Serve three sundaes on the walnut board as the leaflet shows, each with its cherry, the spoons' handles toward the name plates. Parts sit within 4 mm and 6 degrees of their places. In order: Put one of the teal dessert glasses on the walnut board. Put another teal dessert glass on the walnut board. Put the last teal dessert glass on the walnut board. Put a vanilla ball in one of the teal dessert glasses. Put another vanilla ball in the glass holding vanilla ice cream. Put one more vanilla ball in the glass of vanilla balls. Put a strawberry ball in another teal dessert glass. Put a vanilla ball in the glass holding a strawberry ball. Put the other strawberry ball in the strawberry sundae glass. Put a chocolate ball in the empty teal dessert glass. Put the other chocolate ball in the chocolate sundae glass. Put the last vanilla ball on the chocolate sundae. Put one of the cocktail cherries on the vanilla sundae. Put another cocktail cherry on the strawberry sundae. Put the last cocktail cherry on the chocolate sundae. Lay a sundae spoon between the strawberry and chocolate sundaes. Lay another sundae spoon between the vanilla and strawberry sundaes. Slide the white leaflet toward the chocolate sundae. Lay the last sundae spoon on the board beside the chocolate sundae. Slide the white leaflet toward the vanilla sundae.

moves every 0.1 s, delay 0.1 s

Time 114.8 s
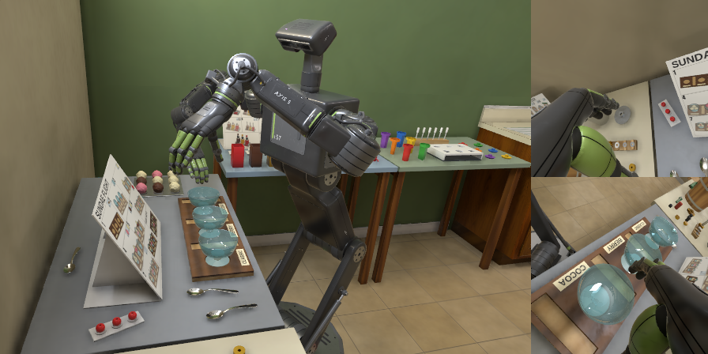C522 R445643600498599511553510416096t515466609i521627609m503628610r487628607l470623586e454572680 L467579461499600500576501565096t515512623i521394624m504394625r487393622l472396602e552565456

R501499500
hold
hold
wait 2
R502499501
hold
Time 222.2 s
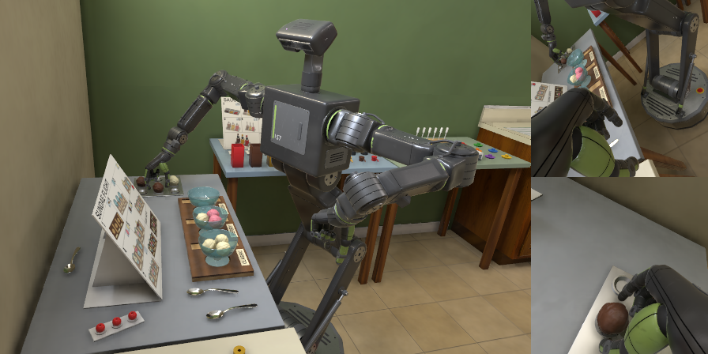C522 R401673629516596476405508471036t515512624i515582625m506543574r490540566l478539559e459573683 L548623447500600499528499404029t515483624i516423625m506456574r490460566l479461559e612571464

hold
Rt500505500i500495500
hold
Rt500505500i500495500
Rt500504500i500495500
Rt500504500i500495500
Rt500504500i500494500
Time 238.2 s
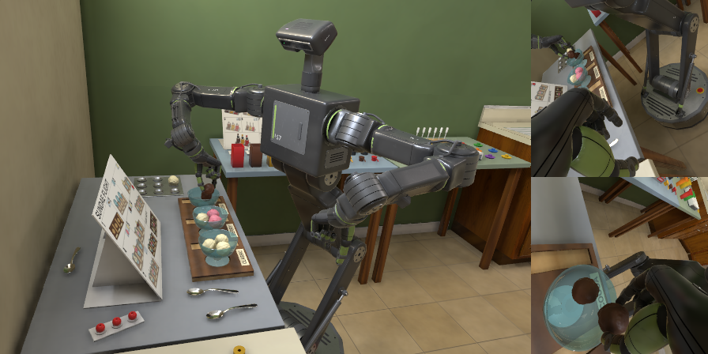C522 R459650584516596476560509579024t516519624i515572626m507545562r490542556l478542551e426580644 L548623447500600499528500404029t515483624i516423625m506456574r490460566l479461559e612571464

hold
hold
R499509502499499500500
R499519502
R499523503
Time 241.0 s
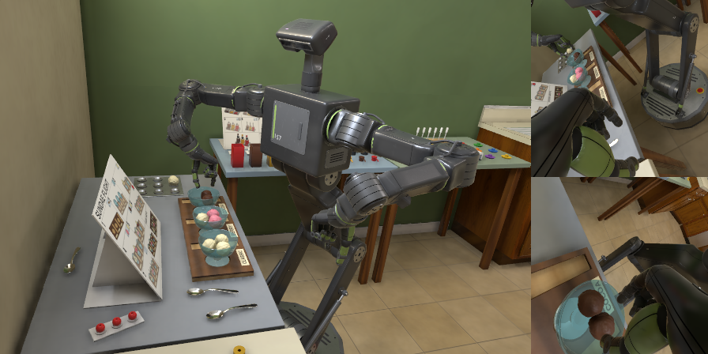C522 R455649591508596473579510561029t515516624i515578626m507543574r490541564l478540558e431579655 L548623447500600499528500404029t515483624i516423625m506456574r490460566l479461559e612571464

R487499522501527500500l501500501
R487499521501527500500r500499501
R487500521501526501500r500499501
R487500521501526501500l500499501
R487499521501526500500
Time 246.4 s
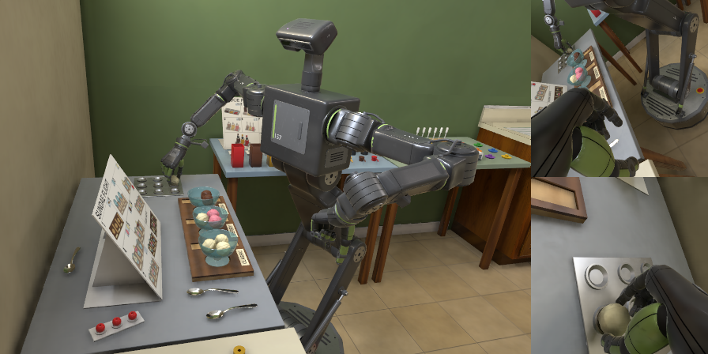C522 R413673648492599514453509412025t515518624i515571625m507544573r490540565l479539559e475572691 L548623447500600499528499404029t515483624i516423625m506456574r490460566l479461559e612571464

R500494500t501513498i501489498m500500497r500500497l501500497
R500486500m500500497r500500497l501500497
R503474498500498500500m500500497r500500497
R508462494500496500500i502488498m500500497r500500497l500500498
R520457487501490499500m500500497r500500497l500500498
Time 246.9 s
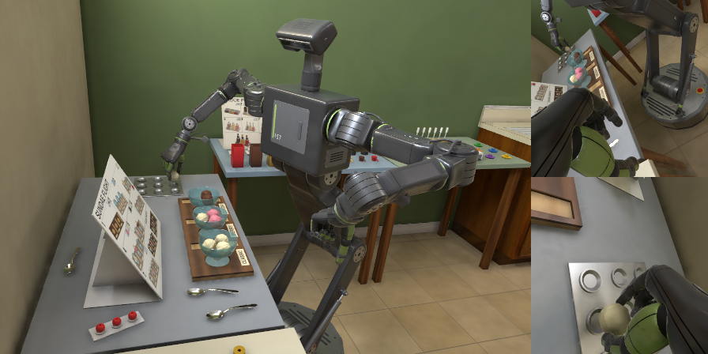C522 R414665647492599514455508411024t515519624i515571625m507544568r491540560l480539555e478570692 L548623447500600499528499404029t515483624i516423625m506456574r490460566l479461559e612571464

R533458479501484499500
R540463470502479499500m500500497r500501498l500501498
R542468463502477499500
R541477456502476499500
R537487450501476499500m500501498r499501499l500501499e488498498
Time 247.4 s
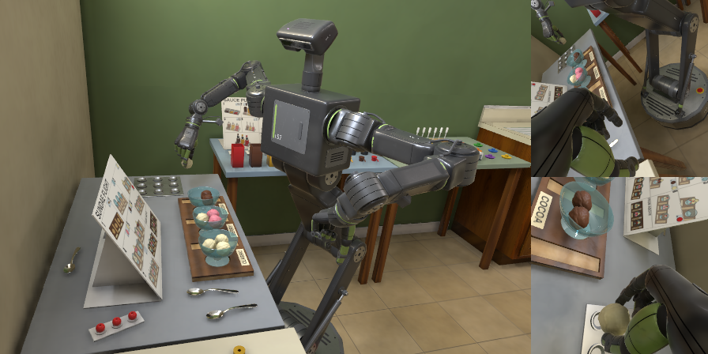C522 R433645633487598514486512402024t515519624i515571626m507544564r491540557l479540552e490561693 L548623447500600499528499404029t515483624i516423625m506456574r490460566l479461559e612571464

R531496445501477499500e468504495
R524502441502477500500e448512490
R518507439502477500500r500502499l500501500e434522483
R511510439501478500500e428531473
R506511445501480500500
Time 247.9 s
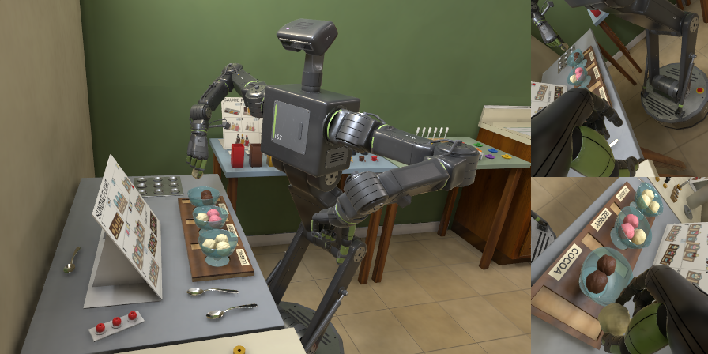C522 R447645603482598511528516405024t515519624i515571626m507545562r490542556l478541551e470565688 L548623447500600499528499404029t515483624i516423625m506456574r490460566l479461559e612571464

R503510455500484500500
R502506470500490500500
R502502487
hold
R501499502499500500500
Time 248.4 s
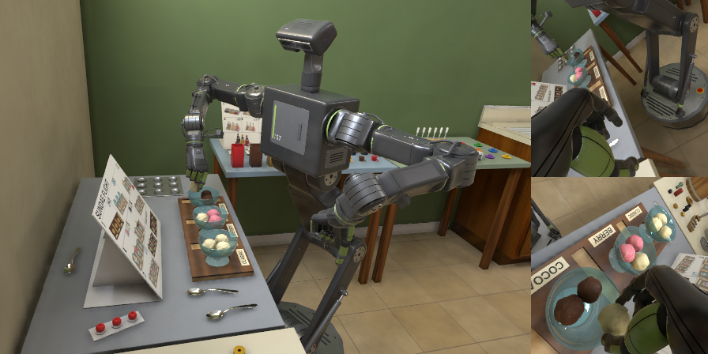C522 R448649586480598509547517413024t515519624i515571626m507545562r490543556l478542551e446576674 L548623447500600499528499404029t515483624i516423625m506456574r490460566l479461559e612571464

hold
hold
R501510502496504499500
R501519504493508498500
R502523505494507498500
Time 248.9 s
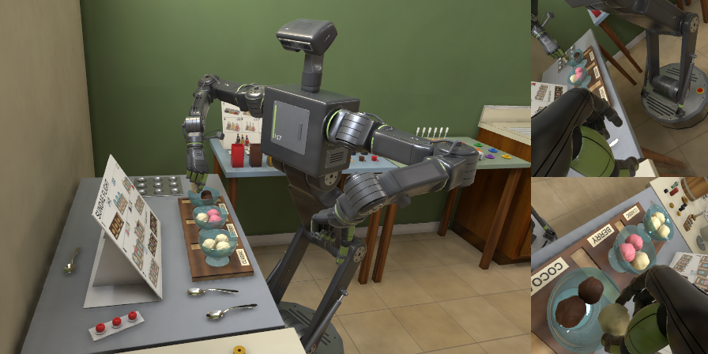C522 R449652586481598505544513411024t515519624i515571626m507545562r490543556l478542551e447576675 L548623447500600499528500404029t515483624i516423625m506456574r490460566l479461559e612571464

R502522503497504499500
R503518501
R502512500499500499500
R501506500
hold
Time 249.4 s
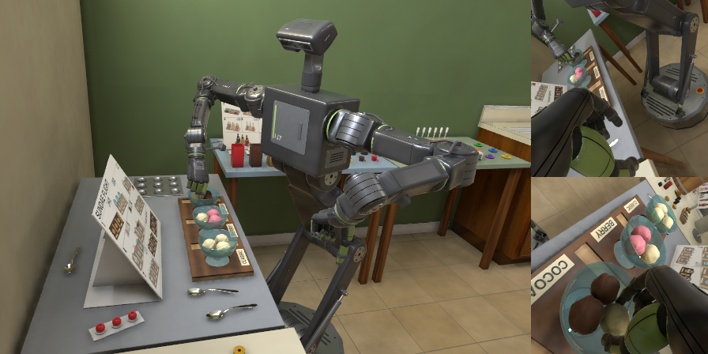C522 R450662587484599502539508408024t515519624i515571626m507545562r490543556l478542551e447577674 L548623447500600499528499404029t515483624i516423625m506456574r490460566l479461559e612571464

Rt502512498
hold
Rt502509499i501491498
Rt500503500i500497500
Rt500499500i500501500
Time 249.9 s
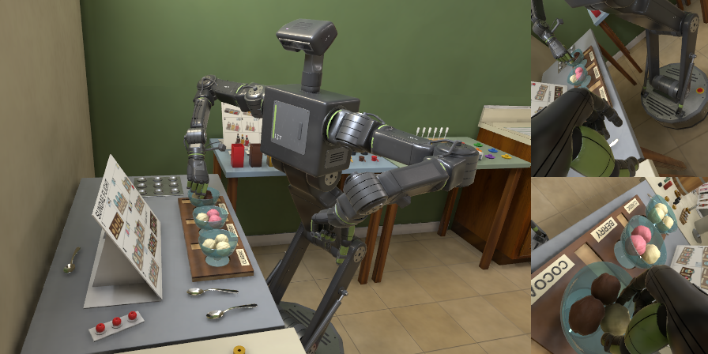C522 R450662587484599501539508408025t515518624i515571626m507545562r490543556l478542551e447577674 L548623447500600499528499404029t515483624i516423625m506456574r490460566l479461559e612571464

Rt500497500i500503500
Rt500496500i500504500
hold
Rt500501500i500504500m500499504r500499502l500499501
Ri500502500m500498507r500498506l500499503
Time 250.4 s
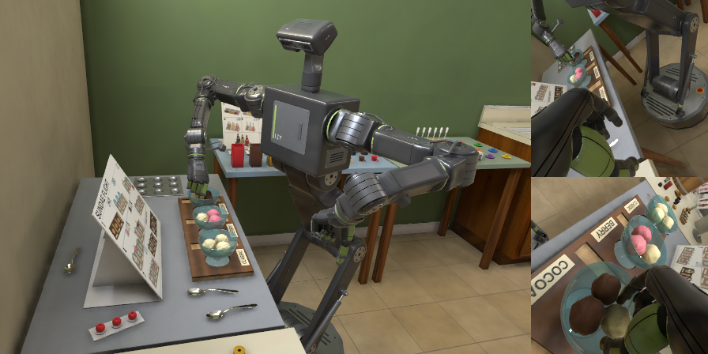C522 R450662587484599502539508408031t515514625i515576626m507545563r490543556l478542551e447577674 L548623447500600499528499404029t515483624i516423625m506456574r490460566l479461559e612571464

Rm500498507r500499505l500499503
Rm500500506r500499503l501498506
Rm499501505r500500502
Rr500500502
Rr500500502l500500502
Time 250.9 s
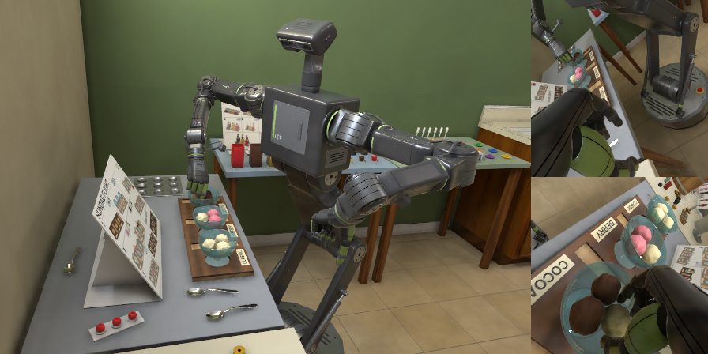C522 R450662587484599501539508408029t515516625i515577626m506543573r490541562l479539558e447577674 L548623447500600499528499404029t515483624i516423625m506456574r490460566l479461559e612571464

Rr500500502
Rr500500502
R500499501
Rr500499501
hold
R500499501
Rr500500501
hold
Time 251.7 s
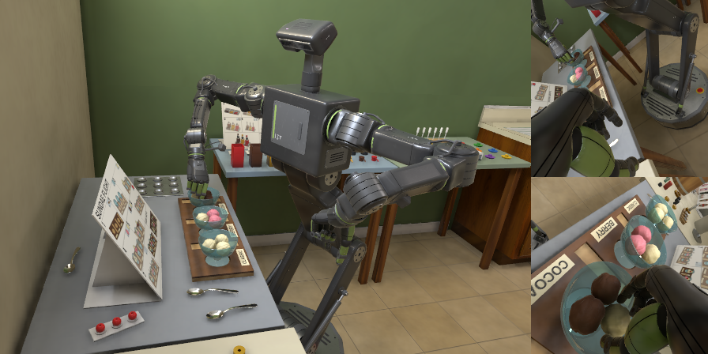C522 R450662587484599501539508408029t515516625i515577626m506544574r490540565l478539559e447577674 L548623447500600499528499404029t515483624i516423625m506456574r490460566l479461559e612571464

R500495501 L497501501500504500500t500495500i500505500
R499488501 L490503501500511500500
R497477502500502500500m500500501 L482506501501517499500t500495500i500505500
R494467506500504499500 L476508501501522498500t499496500i499505500
R489461516499509498500 L473508501501525498500t499496500
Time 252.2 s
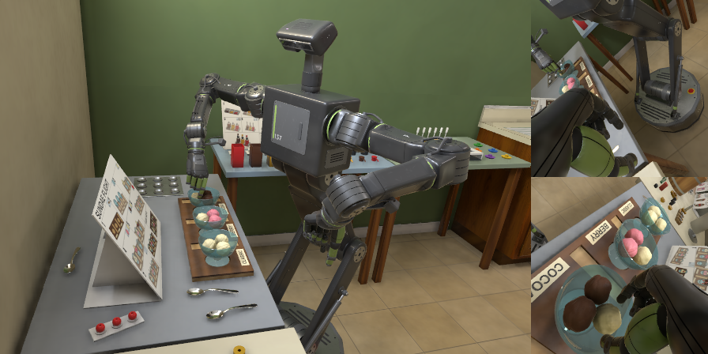C522 R449655588484599502538508408029t515516625i515577626m506543574r490540566l478539559e449575676 L543625447501600500510500401021t516478624i516429625m506456574r490460566l479461559e605569461

R483461530499516496500e543479527 L473508501501527498500t500496499i500504499m500500499
R479463540498521495500e552481527 L474509501500527498500t500498500i500501500m499500500e450492490
R477464545498523494500 L474509502500526498500e450494493
R477465545497523494500 L473508501500526498500m500500501e450497496
R477467544497523495500 L473510501500527498500
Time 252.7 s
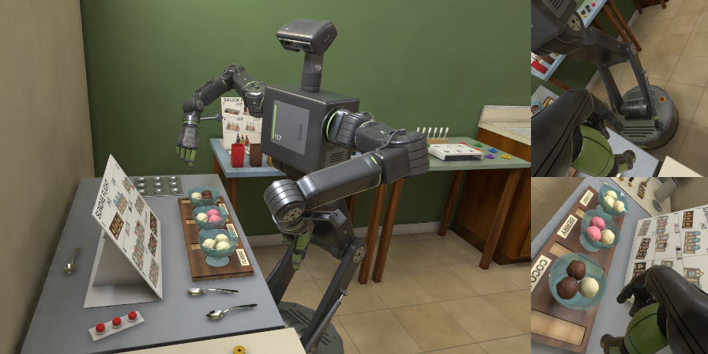C522 R438635605493600503506503400029t515516625i515577626m506543574r490540566l478539559e471566689 L528630447505600501462503408016t515475624i515432625m506457574r490460566l479461559e580564454

R479470539497520496500 L473509501499526498500
R483475532498516497500 L474509501499526498500
R489484521499511498500 L474509500499526498500
R496493510 L474509500499526498500
L474509501499526498500
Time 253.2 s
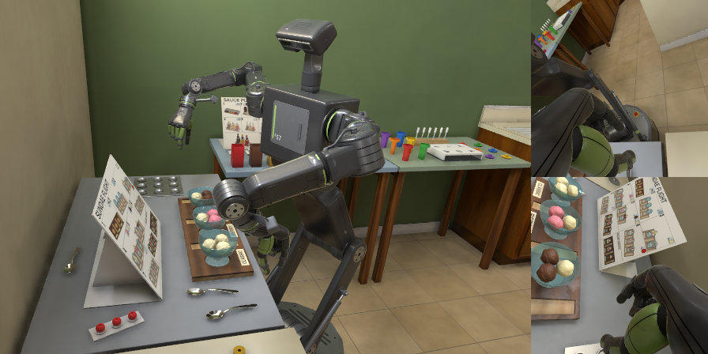C522 R429623621500600500477499403029t515516625i515577626m506543574r490540566l478539559e489563693 L513636447509600497423505436016t515475625i515431626m506457574r490460566l479461559e556566455

R501499500500500500500 L474509501498527498500
L474510501498527498500
L474509501498526499500
L475509501498526499500
L476509500498526499500e474500514
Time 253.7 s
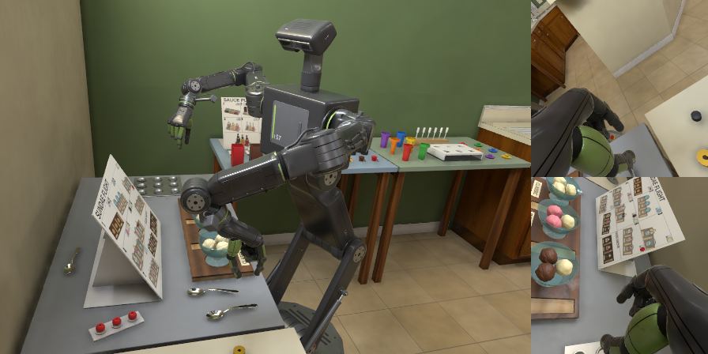C522 R429623621500600500477500403029t515516625i515577626m506543574r490540566l478539559e489563693 L498641447510599490402507480016t515475625i515431626m506457574r490460566l479461559e537569461

L475509500498526499500
L475508500497526499500
L476509501497527500500
L476509501498527500500
L475509500498526500500
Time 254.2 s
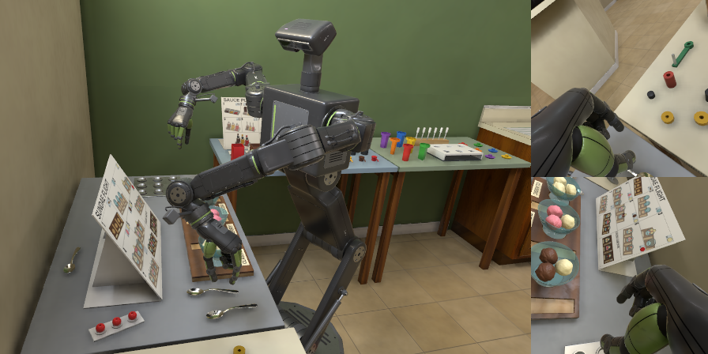C522 R429623621500600500477500403029t515516625i515577626m506543574r490540566l478539559e489563693 L484646447505598482405510529016t515475625i515431626m506457574r490460566l479461559e525569468

L475510500498526500500
L476510501497526500500
L476509501497526501500e495508503
L476509500498527501500e502511498
L476509499498527501500e504510497
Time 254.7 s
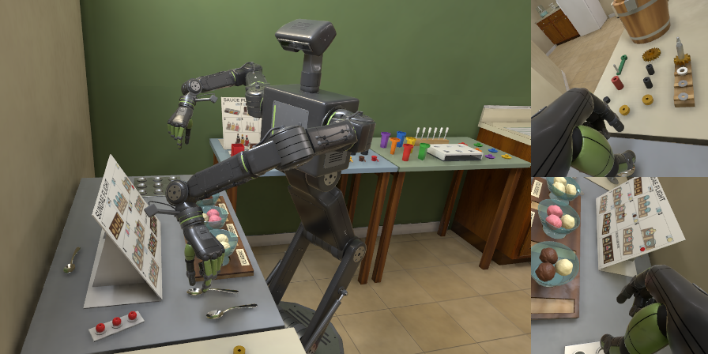C522 R429623621500600500477500403029t515516625i515577626m506543574r490540566l478539559e489563693 L470652447496597478429513570016t515475625i515431626m506457574r490460566l479461559e520571472

L476508499498526502500e501505499
L476509500498526502500e501504499
L476509500498526502500
Re499501500 L476509500498526502500e504508497
L476509499499526502500e506511495
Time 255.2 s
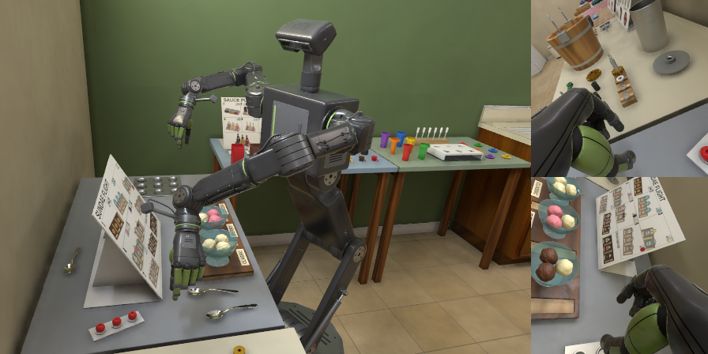C522 R429623621500600500477500403029t515516625i515577626m506543574r490540566l478539559e489563693 L456657446484596479470515594016t515475625i515431626m506457574r490460566l479461559e521575471

L476509498499526502500
L477509498499526503500
L476508498499527503500
L477509498499526503500
L477508498499525503500
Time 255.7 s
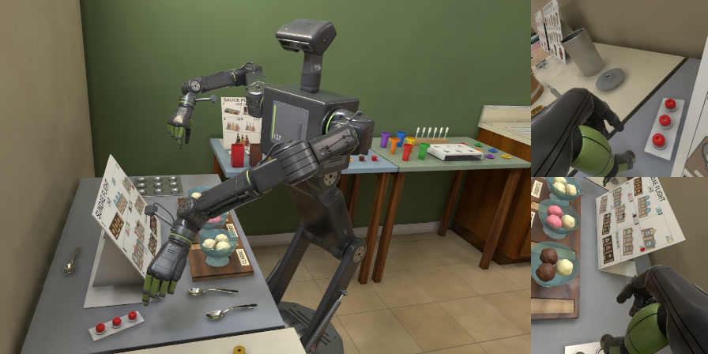C522 R429623621500600500477500403029t515516625i515577626m506543574r490540566l478539559e489563693 L441662446473596488518517597016t515475625i515431626m506457574r490460566l479461559e523579469

L479508498500523503500
L483506498500519502500
L489503498500512502500
hold
L500499499500501501500
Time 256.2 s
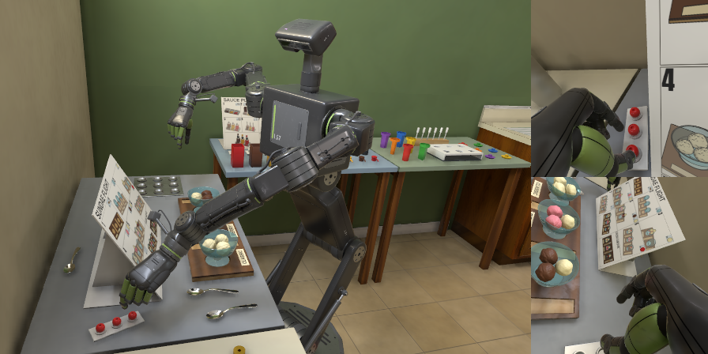C522 R429623621500600500477500403029t515516625i515577626m506543574r490540566l478539559e489563693 L432666446468595497548519585016t515475625i515431626m506457574r490460566l479461559e523583469

hold
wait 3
R502498499 L502499498
hold
R502499499
hold
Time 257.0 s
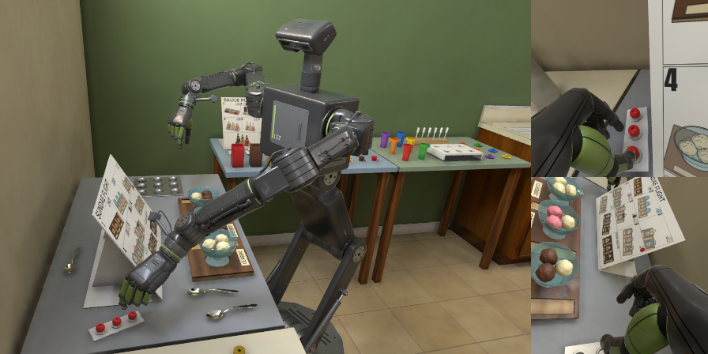C522 R429623621500600500477499403029t515516625i515577626m506543574r490540566l478539559e489563693 L432666446468595497549519585016t515475625i515431626m506457574r490460566l479461559e524584469

hold
L502510499501500500500
L502521499502500500500
L502523500
L501515500
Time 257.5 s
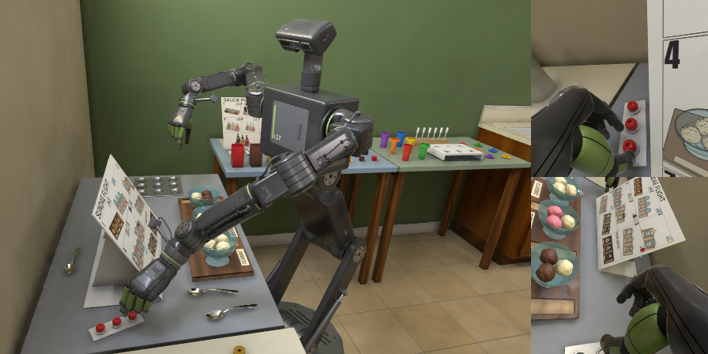C522 R429623621500600500477500403029t515516625i515577626m506543574r490540566l478539559e489563693 L432672445468595499549517586016t515475625i515431626m506457574r490460566l479461559e523587470

L502507500
hold
hold
L501500500
Lt500501500
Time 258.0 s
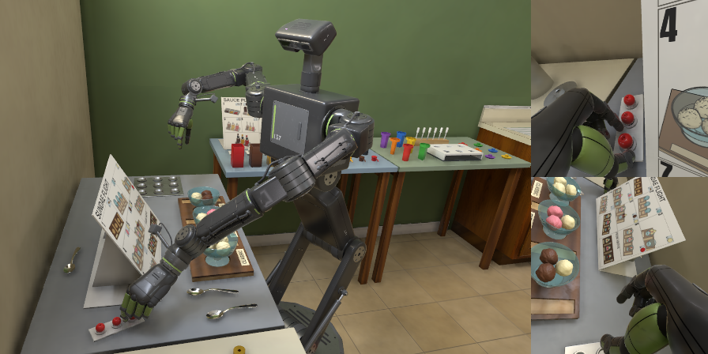C522 R429623621500600500477499403029t515516625i515577626m506543574r490540566l478539559e489563693 L432675445468595499548518586015t515474624i515431626m506457574r490460566l479461559e523590471

hold
hold
hold
hold
Lt500496500i500506500
hold
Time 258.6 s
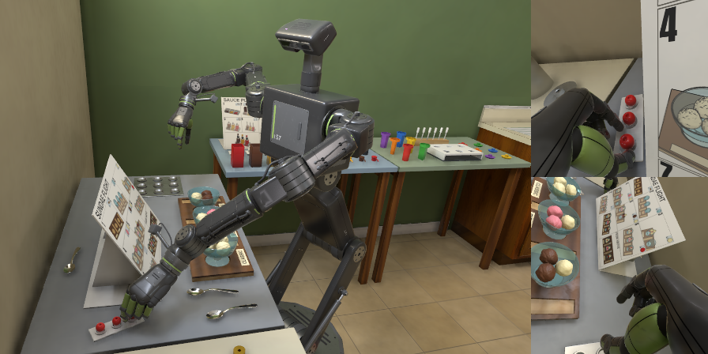C522 R429623621500600500477500403029t515516625i515577626m506543574r490540566l478539559e489563693 L432675445468595499549517586015t515474624i515431626m506457574r490460566l479461559e523590471

Lt500496500i501506500
Lt500496500i501506500
Li500506500
Lt499500500i500502499
Lt500497499i501504498m500500498r500500499l500500499
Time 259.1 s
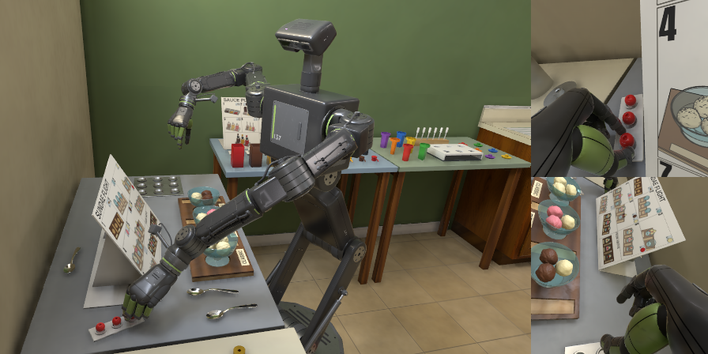C522 R429623621500600500477500403029t515516625i515577626m506543574r490540566l478539559e489563693 L432675445468595499549518586007t516470625i516439626m506457575r490460566l479461559e523591472

Lm500500497r500500498l500500498
Lt500495499i501505499m500500497r500500497l500500497
Lm500500497
hold
hold
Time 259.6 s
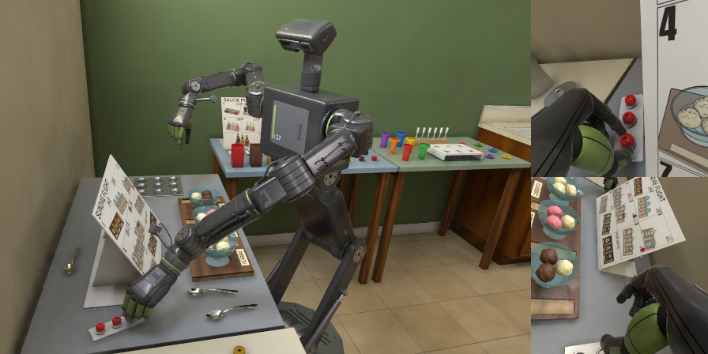C522 R429623621500600500477500403029t515516625i515577626m506543574r490540566l478539559e489563693 L432675445468595499549518586007t515469624i516440626m506456571r491460563l478461557e523591471

L501491500
L502480501500501500500m500500499r499499499
L507468507500504500500
L515461517500509500500e525474478
L522457527500515500500e535472475
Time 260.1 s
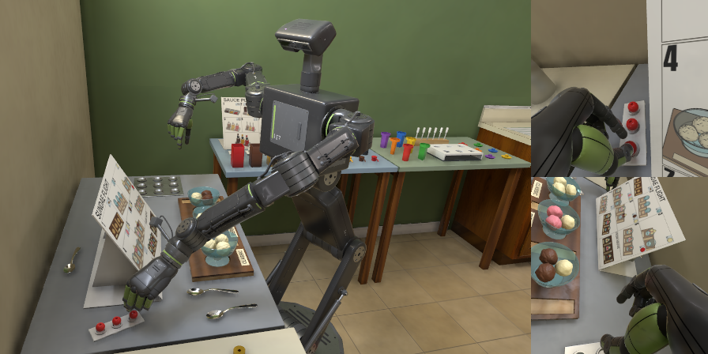C522 R429623621500600500477500403029t515516625i515577626m506543574r490540566l478539559e489563693 L433668447468595499551518584001t516466624i517444625m506456569r490459562l478461556e525584468

L528458536500519501500t499498501i499501501m500500505r500501504l501500503e539472476
L532464542500522501500e542479480
L535473547501523500500t500497501i500503501e542492483
L536482550501522499500t500495500i501505500l500500501e538497487
L535489548501521500500t500494500e532503491
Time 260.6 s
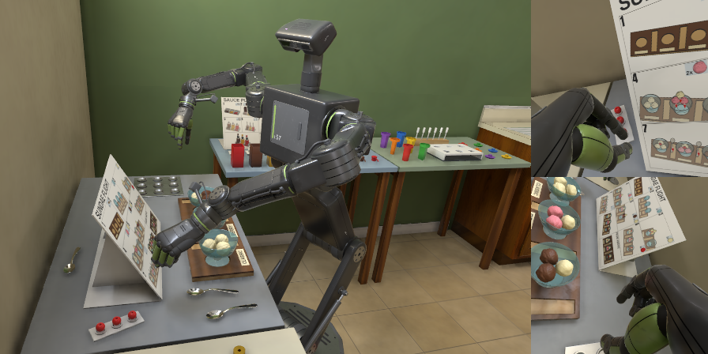C522 R429623621500600500477500403029t515516625i515577626m506543574r490540566l478539559e489563693 L447649467469595510576519563000t515464625i516445626m506456574r490460565l479461559e546573457

L522497530501513500500
L509500510t500495498i500506498m500500499r500500499l500500499
Lm500500497r500499498l500500498
Li501505498r500500497l501500497
L498499495500499500500t501496499i501503499r500500498l501500498
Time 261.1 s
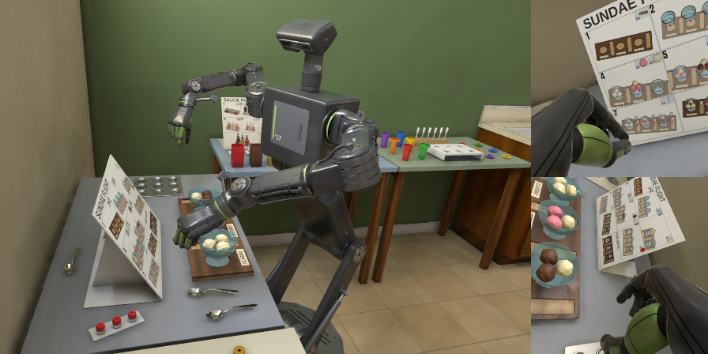C522 R429623621500600500477499403029t515516625i515577626m506543574r490540566l478539559e489563693 L456646480471595516586518547000t515460624i517449626m506456573r490460565l478461559e555574454

L490499485498497500500t501502500i500496501m500501500r500500501l501500500
L480499473497494499500t500511500i498488500m500500502r500500502l500500502
L472499462497492498500t500514500i498482500m500500503r500500502
L469502457497490497500t500512500i499487499r500500502l500500502
L469512457496489497500
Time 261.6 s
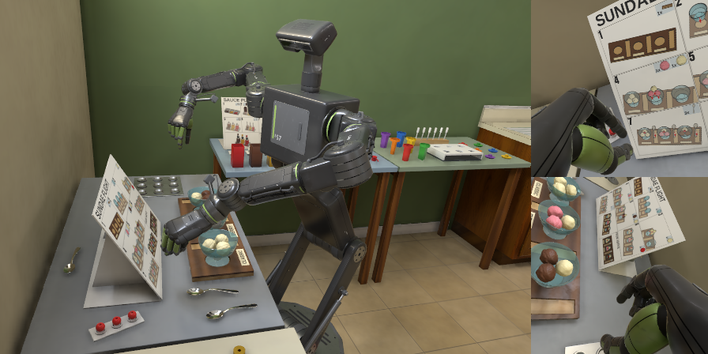C522 R429623621500600500477499403029t515516625i515577626m506543574r490540566l478539559e489563693 L448646469472595510583518553006t515469624i516439626m507456573r490460565l479461558e549573456

L471523460496489498500e463512515
L476534466496489498500e464521518
L481537473496490498500e468528519
L487535481497492498500e474529518
L492525487498494498500e483522515
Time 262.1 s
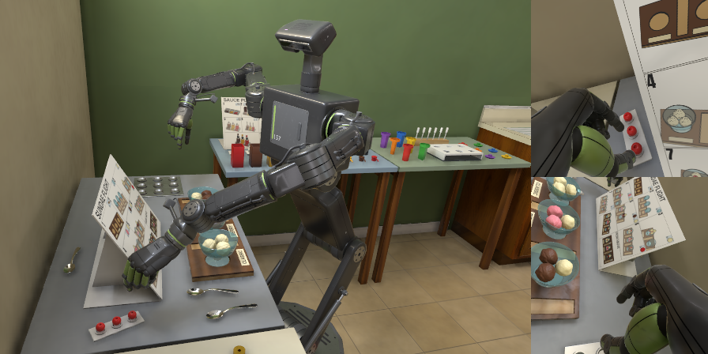C522 R429623621500600500477500403029t515516625i515577626m506543574r490540566l478539559e489563693 L434660449476597500572518567016t515475624i516432625m507456574r490460566l479461560e531580464

L498513494
L501503499499499500500
hold
hold
hold
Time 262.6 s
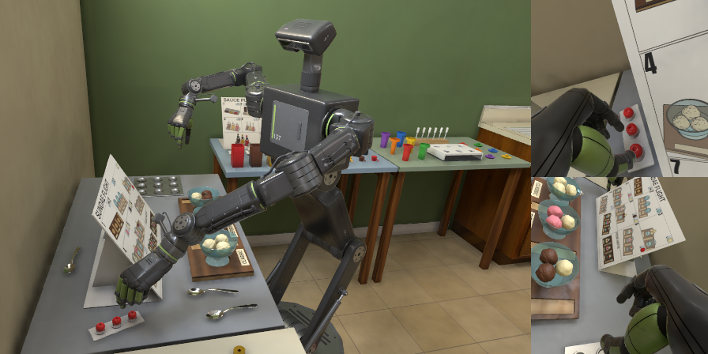C522 R429623621500600500477500403029t515516625i515577626m506543574r490540566l478539559e489563693 L431666446478598497569518570016t515475624i516432625m507456574r490460566l479461560e526586468

hold
hold
L501500500
hold
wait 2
L501509501
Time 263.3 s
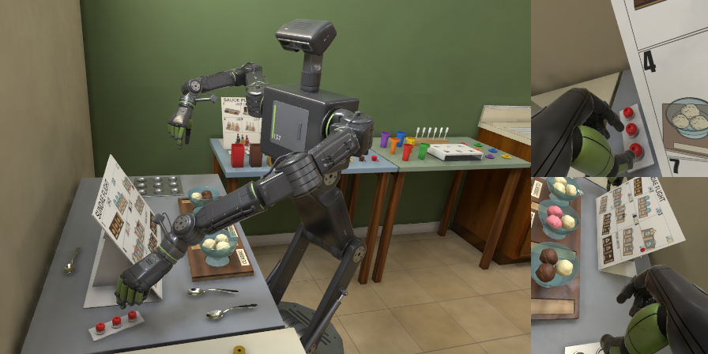C522 R429623621500600500477500403029t515516625i515577626m506543574r490540566l478539559e489563693 L431667446478598497569518570016t515475624i516432625m507456574r490460566l479461560e526586468

L501520501499500501500
L502521501
L501513500
L501505500
hold
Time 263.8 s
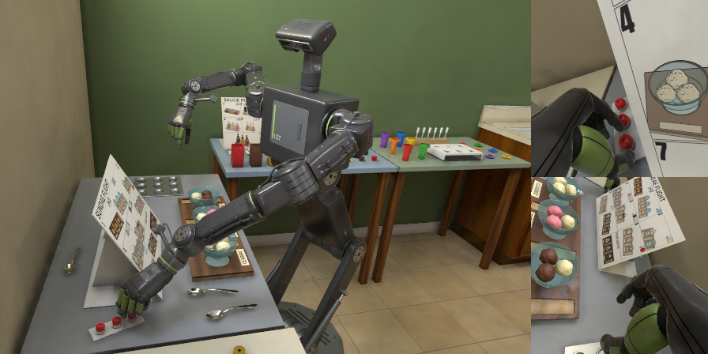C522 R429623621500600500477500403029t515516625i515577626m506543574r490540566l478539559e489563693 L431675446478597496569519570016t515475624i516432625m507456574r490460566l479461560e525592470

L501499500
hold
hold
Lt500495500i500503500
hold
Lt499500500i500504500
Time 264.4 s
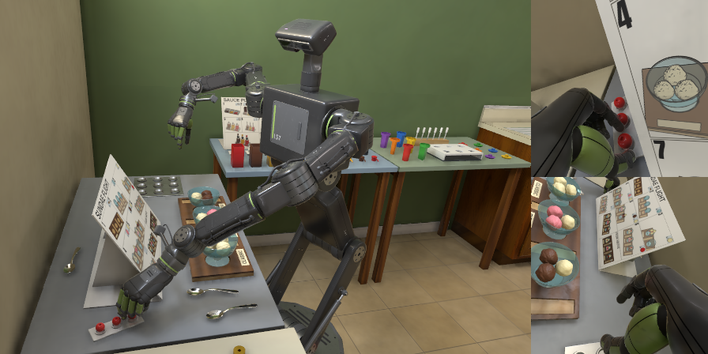C522 R429623621500600500477500403029t515516625i515577626m506543574r490540566l478539559e489563693 L431675446478597496569519570013t515473624i516433625m507456574r490460566l479461560e525593471

Lt500502500i500504500
Li500504500
Li500504500
Lt500498500i500501500
Lt500496499i500502499m500500498r500500498l500500498
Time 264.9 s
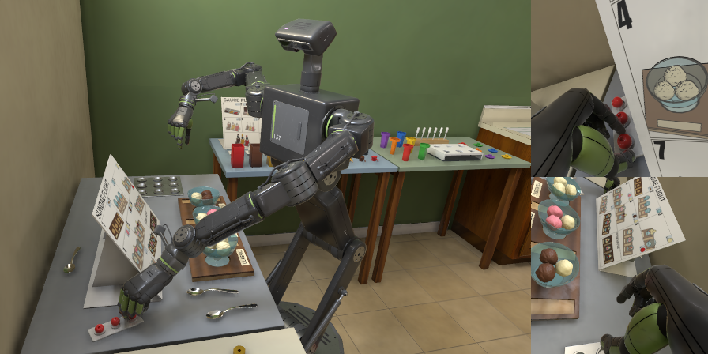C522 R429623621500600500477500403029t515516625i515577626m506543574r490540566l478539559e489563693 L431675446478597496569519570011t515474624i516438625m507456574r490460566l479461560e525593471

L502499500t500495499i500503499m500500497r500500497
Lm500500497r500500497l501500497
Lm500500497r500499498
Lr500499498
Ll500499499
hold
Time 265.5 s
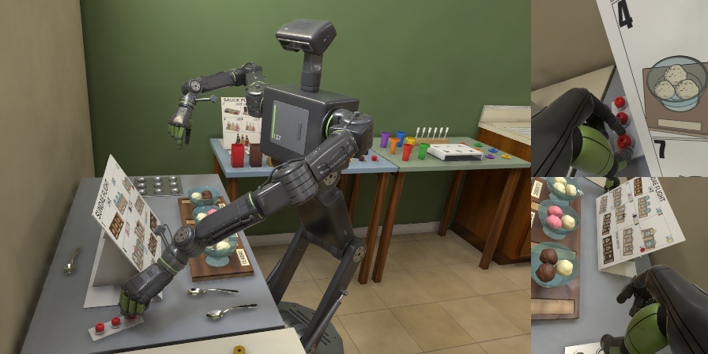C522 R429623621500600500477500403029t515516625i515577626m506543574r490540566l478539559e489563693 L431675446478597496569519570008t515470624i516440625m507456570r490459562l479460556e525593470

Lm500500499
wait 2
L501490500
L502480501500501500500
L507468508500504500500t500497500
L514461517500507500500
L523457528500510500500
